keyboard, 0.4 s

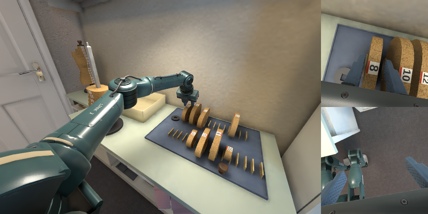R 449 203 -68, 0 100 0, 83 0 -56, 110. L 172 322 631, 28 87 41, 83 0 -55, 36. Base. Head 34 28. Camera 425, 0 47 88, 100 0 0

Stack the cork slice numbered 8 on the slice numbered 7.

L> f7
